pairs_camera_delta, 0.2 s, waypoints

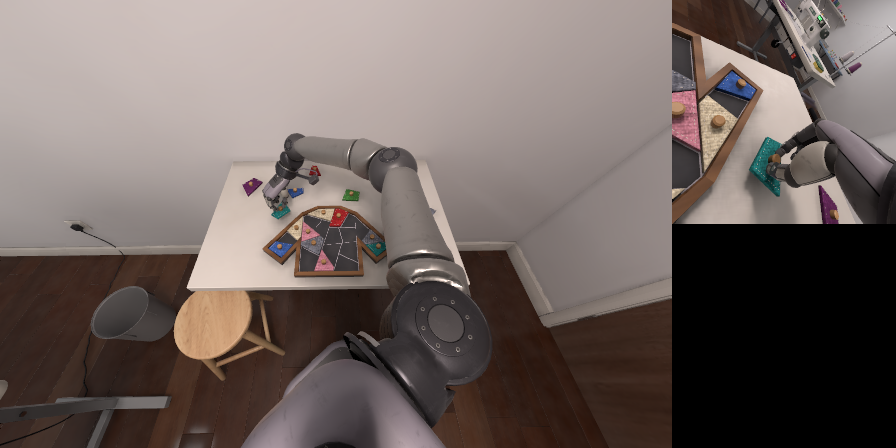R -177 -54 711, 0 57 82, -83 46 -32, 3, tips 13 28 105, 13 51 105, 5 36 62, -8 34 55. Base. Head -40 55. Camera 602, 0 -57 -82

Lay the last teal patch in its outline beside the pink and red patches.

position x=+11 y=-16 z=-30 rotation rx=-0.1 ry=+7.4 rz=+10.8 grip=-2 thumb thumb_x=+1 thumb_y=+7 thumb_z=-2 index index_x=+1 index_y=-5 index_z=-1 middle middle_x=+0 middle_y=+0 middle_z=-3 ring ring_x=+0 ring_y=+0 ring_z=-2 | base forward=+0 left=+0 turn_left=+0.0 | head pan=+0.1 tilt=+0.0
